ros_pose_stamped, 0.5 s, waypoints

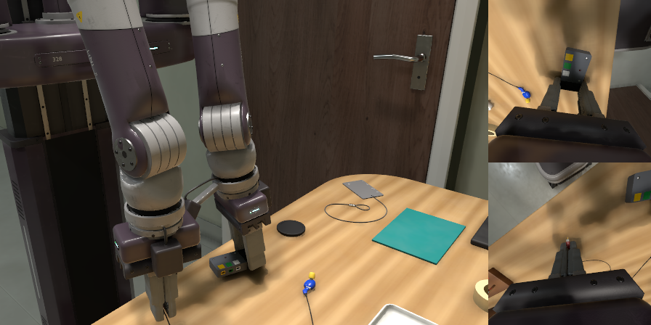R 463 -130 42, -1 0 -100, 27 96 0, 5. L 437 53 27, 4 17 -98, -96 28 1, 35. Camera 875 -372 433, -67 64 -38, 69 73 0
right_pose: {position: {x: 0.4634, y: -0.1301, z: 0.0424}, orientation: {x: -0.137, y: -0.991, z: 0.001, w: 0.005}}
right_gripper: {position: 0.0053}
left_pose: {position: {x: 0.4373, y: 0.0532, z: 0.0268}, orientation: {x: -0.599, y: 0.796, z: 0.054, w: 0.068}}
left_gripper: {position: 0.0349}

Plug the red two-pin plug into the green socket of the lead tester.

right_pose: {position: {x: 0.4634, y: -0.1301, z: 0.0425}, orientation: {x: -0.139, y: -0.990, z: 0.002, w: 0.004}}
right_gripper: {position: 0.0000}
left_pose: {position: {x: 0.4323, y: 0.0512, z: 0.0167}, orientation: {x: -0.602, y: 0.794, z: 0.052, w: 0.067}}
left_gripper: {position: 0.0479}
